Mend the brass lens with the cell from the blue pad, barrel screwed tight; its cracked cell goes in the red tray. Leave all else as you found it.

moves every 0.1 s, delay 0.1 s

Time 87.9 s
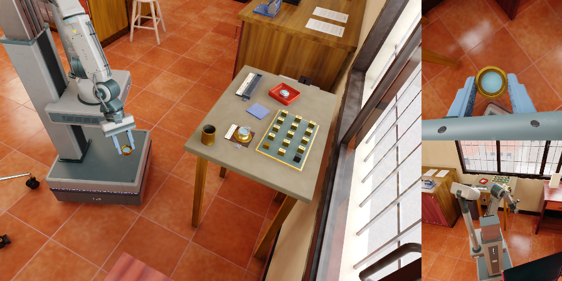C547 R439700416525590463416501445040e390577477

R500479500e500479501
R500480500e501480500
R500481500e501480500
R500480500e500480500
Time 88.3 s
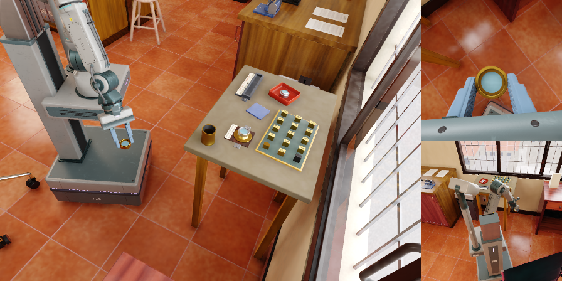C547 R439692416525590464416501445040e390569477

R500479500e499480500
R500480500e500479500
R500480500e500479500
R500479500e499479500
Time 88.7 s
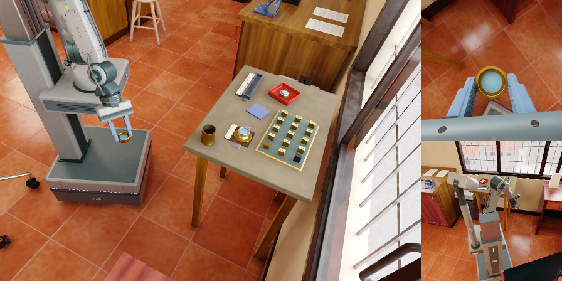C547 R439683416525590463416501445040e390560477

R499478500e499479501
R500479500e500479500
R500479500e500479500
R500479500e500479500
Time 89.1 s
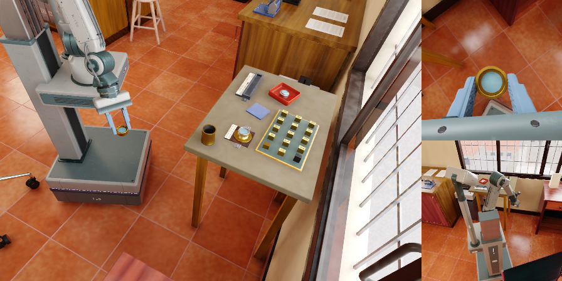C547 R439674416525590463416501445040e390551477

R500480500e501479500
R500480500e501479500
R500480500e501479500
R500479500e500479500
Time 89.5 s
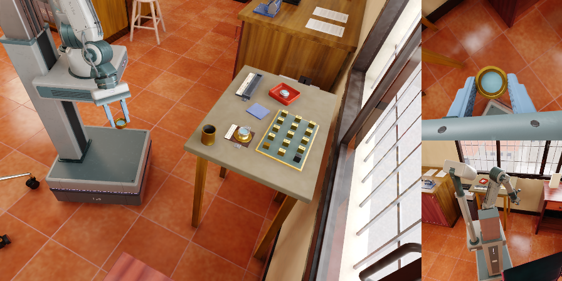C547 R439665416525590464416501445040e390542477

R500480500e501479500
R500483500e504480499
R500486501e507482498
R500490500e505487499
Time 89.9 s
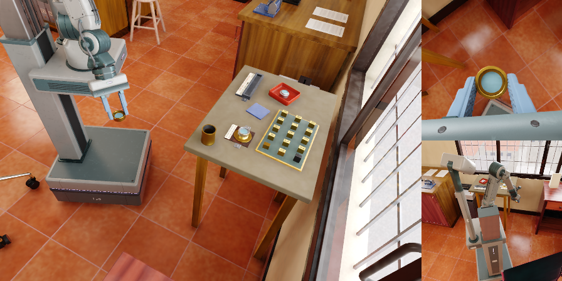C547 R439657416525590464416501445040e391533477

R500493500e502493500
Re500497500
hold
hold
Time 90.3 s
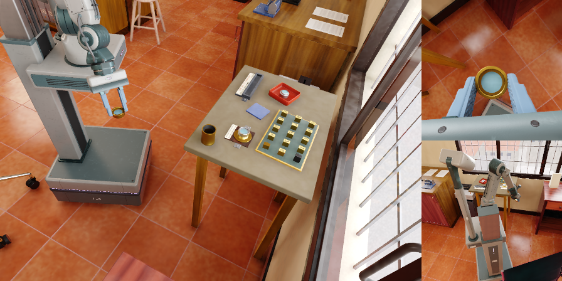C547 R439654416525590464416501445040e393529477

hold
B507500500
B521500500
B537500500
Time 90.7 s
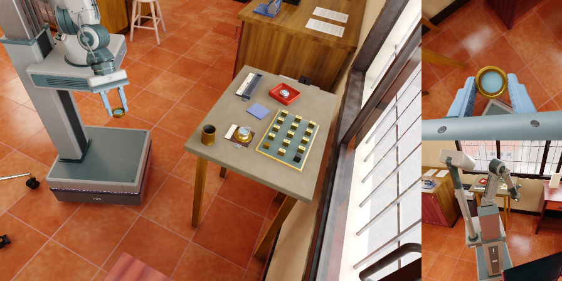C547 R439654416525590464416501445040e393529477

B548500500
B553500500
B550500499
B541500499
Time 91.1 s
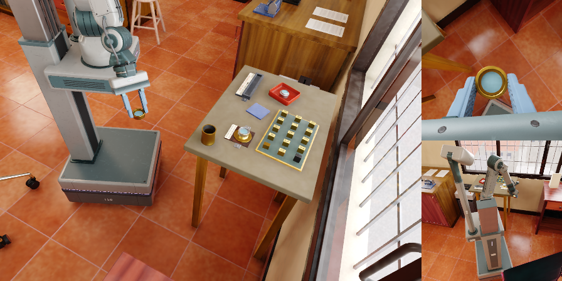C547 R458654416525590464416501445040e412529476

B526500500
hold
hold
hold
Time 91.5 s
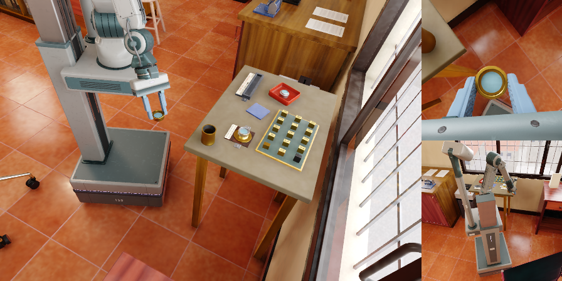C547 R471654415524590464416500445040e424529476

hold
hold
hold
R507498501500499500500
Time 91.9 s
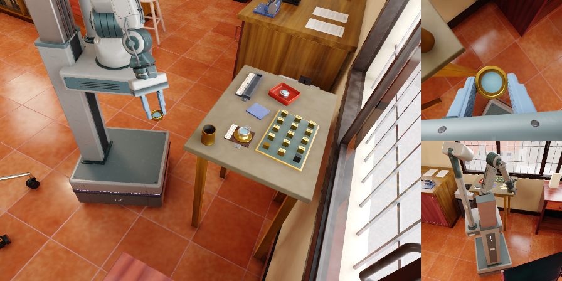C547 R470654415525590464416501445040e424529476

R517496501500497500500
R531492502500495500500
R543489503500492500500
R551488504500491500500
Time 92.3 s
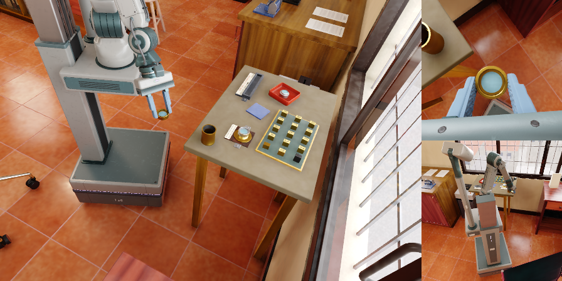C547 R477652416526590465419501442040e424530475

R553489504500491500500
R554491503500491499500
R554494503500491499500
R553497503500491500500
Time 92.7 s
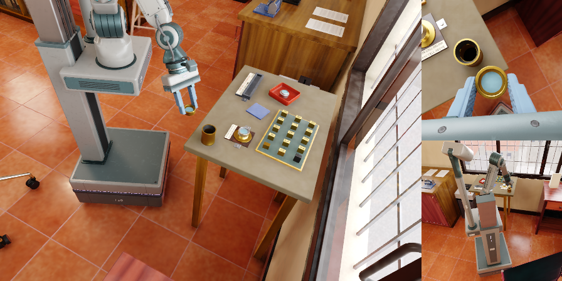C547 R500648419530590468427500432040e429533469

R554499503500491500500
R554500503500492500500
R553503502499492499500
R550507502499492499500
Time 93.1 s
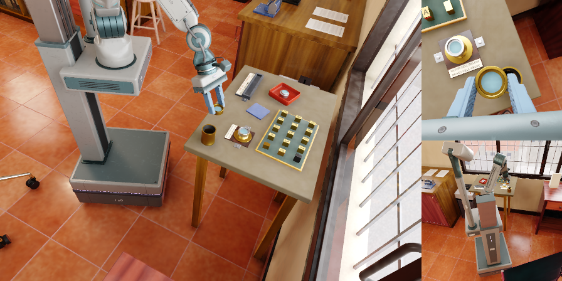C547 R523647421534590473436501423040e438539460

R546511502500493500500
R537518502500494500500
R527525501499496499500
R515529501499498499500
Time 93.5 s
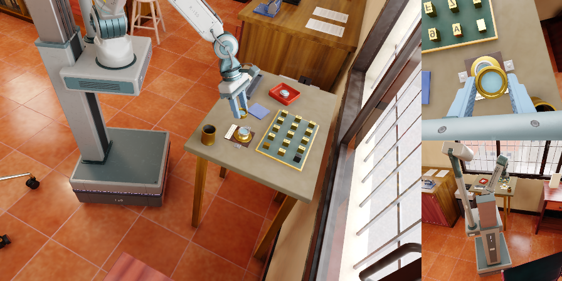C547 R542652422536590476445500417040e451549453

R506529501
R502525500
R500519500
R500510500
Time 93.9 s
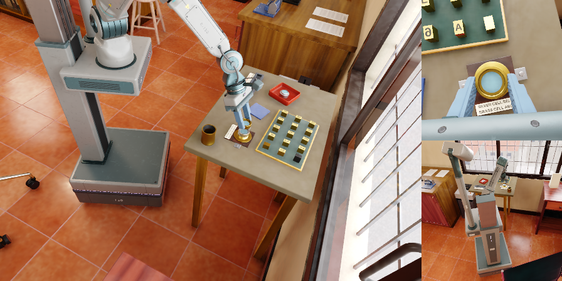C547 R547664423537590476446500416040e459555452

hold
hold
hold
hold
R500502500
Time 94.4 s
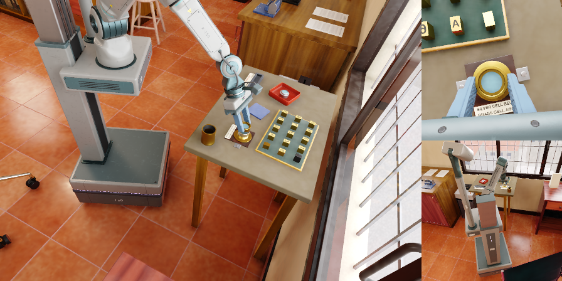C547 R547667423538590476446500416040e461556452

R500505500
R500507500
R500506500
R500504500
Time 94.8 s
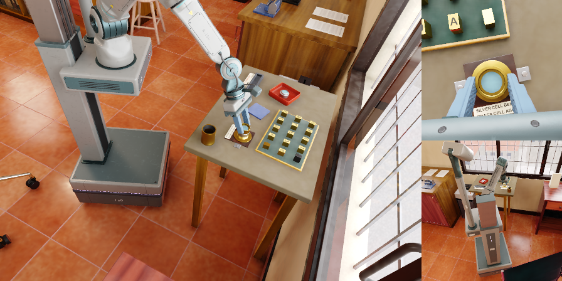C547 R547669423537590476446500416040e462556452

R500504500
hold
hold
hold
R500503500500500500519
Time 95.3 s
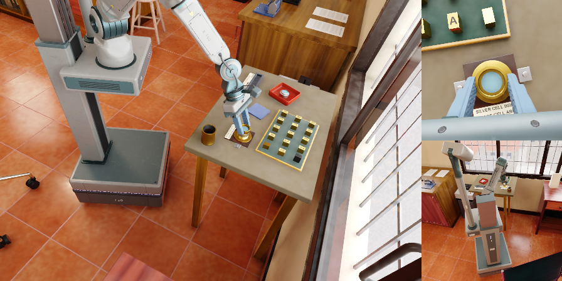C547 R547670423538589476446500416040e462557452

hold
hold
hold
hold
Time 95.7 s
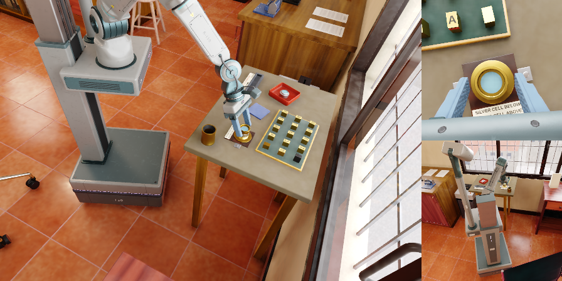C547 R547671423538589476446500416059e463557452

hold
R500495500
R500491500
R500485500
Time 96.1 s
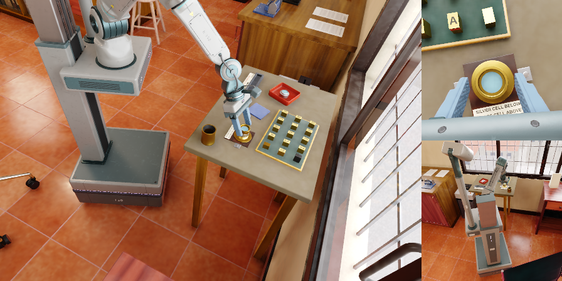C547 R547669423538589476446500416059e462557452

R498482500501500501503
R490480498505504502500
R481482496508509504503
R475488494510513506500
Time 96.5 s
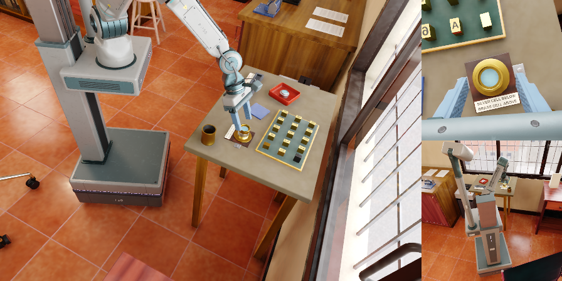C547 R544662422535591479443503418065e457554450

R473495495511514507503
R472499494510514507500
R472500493510514507504
R473499494509515507500
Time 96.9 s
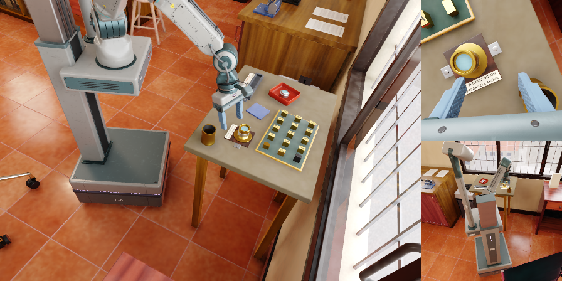C547 R532659419522597486427507432072e450553447

R472500494509515508503
R472501494508515509500
R473502494508514509500
R479504495506512507500
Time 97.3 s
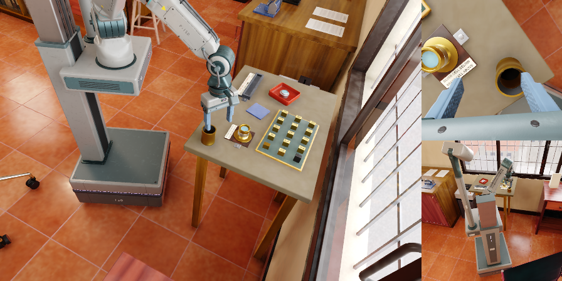C547 R521660416508600495413504451075e447554444

R484506497504509505500
R492505498502504503500
hold
R500500500
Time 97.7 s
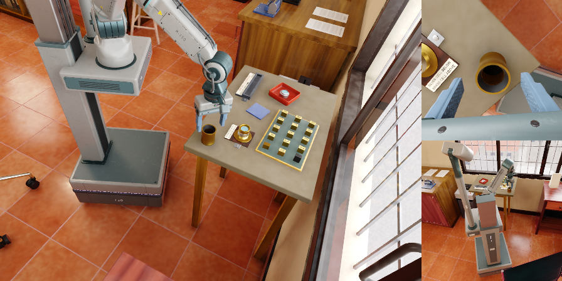C547 R515662414501600500408501460075e446555442

hold
hold
hold
R500506501
R499512501
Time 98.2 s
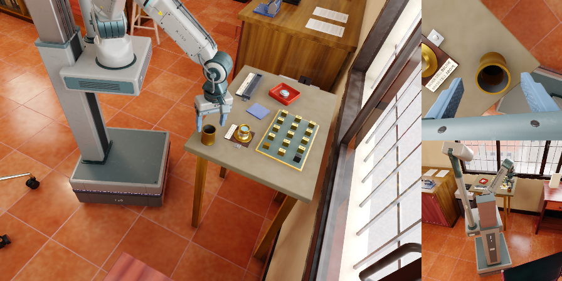C547 R515662414501600500408501460075e446555442

R499519501
R499522501
R499521502
R499516502
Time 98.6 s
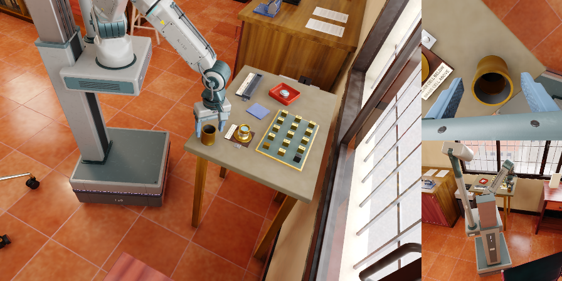C547 R515670415501600500408501460075e448558440

R499508501
hold
hold
R500500500500500500460
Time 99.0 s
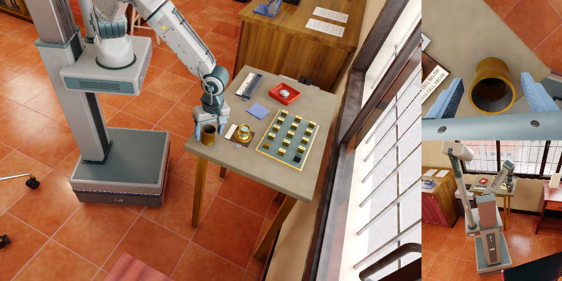C547 R514673415501600500408501460075e449560439

R500500500500500500460
R500500500500500500460
R500500500500500500490
R500500500500500500490
R500500500500500500490
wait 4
R500494500
R500486500
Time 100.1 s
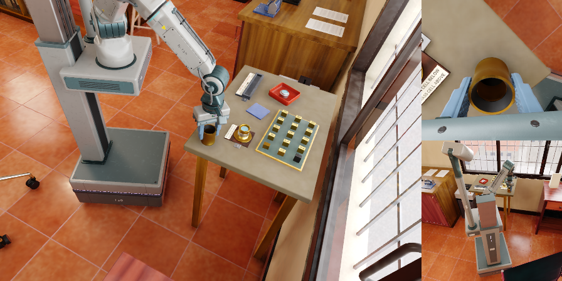C547 R514673415501600500408501460050e449560439

R502474500500502500500
R506465501500505500500
R515464503500510500500
R522470505500515500500
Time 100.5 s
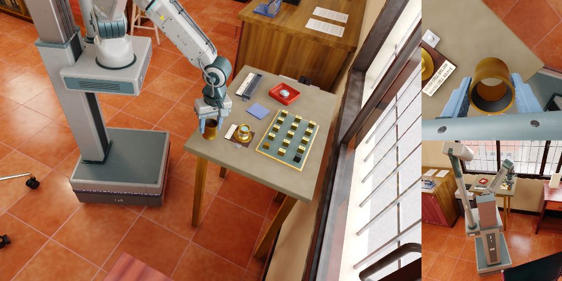C547 R515664415501600500407501463050e447556443

R526481505500518501500
R527490505500520501500
R528496506500520500500
R528499505499519500500
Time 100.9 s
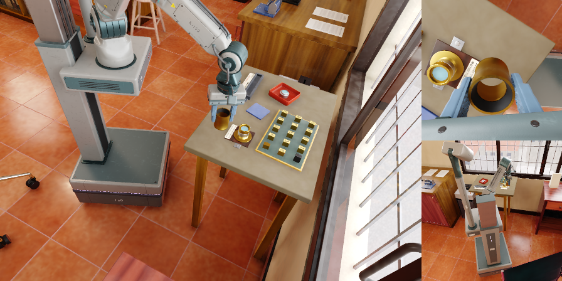C547 R526655418500600501401500488050e454555447

R527499505499519500500
R527500505500519500500
R527502506500519500500
R527505506500519499500
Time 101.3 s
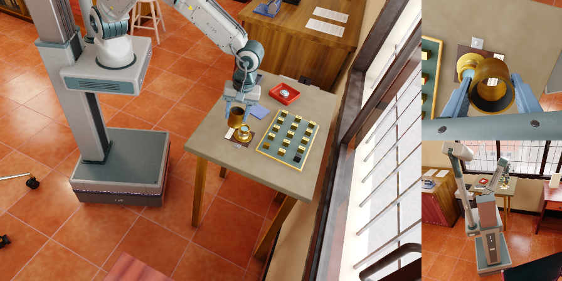C547 R537655420500600500401500517050e463559450

R520509504499514500500
R511512502499508500500
R505508501500504500500
hold
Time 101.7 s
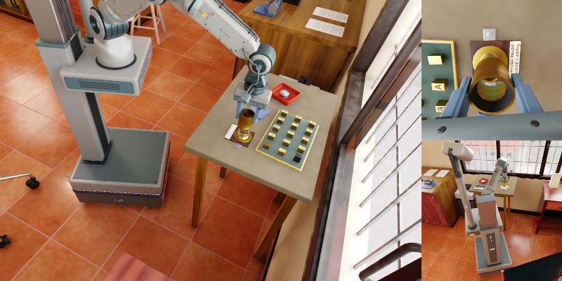C547 R546659422500600500407500537050e471564451

R500499500
hold
R500500500500498500500e497501496
R500502500500492500500
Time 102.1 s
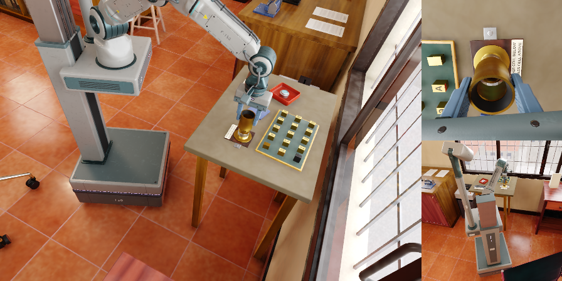C547 R547659422501600500408500538050e471565451

R499504500500485500500
R500504501500481500500
R500503501500480499500
R500503500500481499500
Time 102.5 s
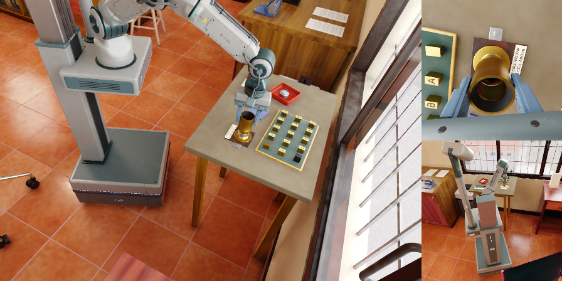C547 R547661423501600500401500517050e470566449

R499502500500481500500
R500501500500481500500
R500501500500482500500
R500500500500489500500
